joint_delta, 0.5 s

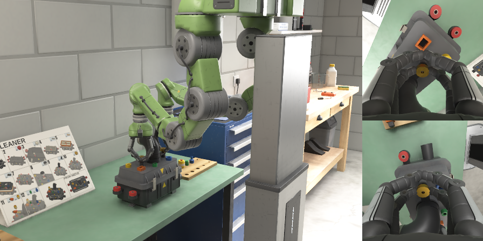R joints -14 -30 70 66 129 136 -27, 427 -110 965, 0 0 -100, -99 17 0, 0, tips 19 -5 142, 18 4 141, -18 18 146, -18 -16 145. L joints -21 -16 48 82 118 151 -4, 420 63 965, -1 -1 -100, 80 60 -1, 0, tips 19 6 143, 18 -3 141, -18 -17 146, -18 17 146. Torso joints 828. Base. Camera -584 1255 1480, 55 -80 -23, -82 -57 1

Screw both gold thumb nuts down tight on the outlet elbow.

R497504484520489515600506t500491502i500510504m500494498r500506498 L503494517484513482406514t500510502i500487504m500505498r500495498 B500500500
